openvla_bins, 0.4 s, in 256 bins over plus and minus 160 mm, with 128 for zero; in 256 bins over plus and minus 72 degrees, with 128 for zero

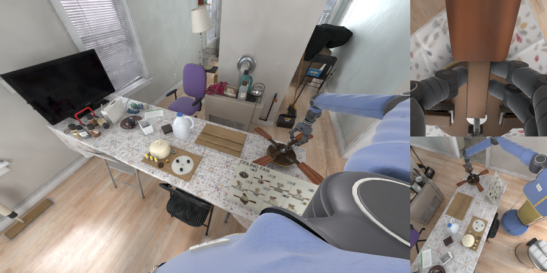R 705 37 1091, -2 72 70, 48 62 -63, 22, tips 0 -23 176, 15 21 178, -15 21 178. Base. Head -23 46. Camera 1699, -1 -69 -72

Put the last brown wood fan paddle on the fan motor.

129 133 133 128 128 128 12 128 128 128 128 128 128 128 128 128 128 128 128 128 128
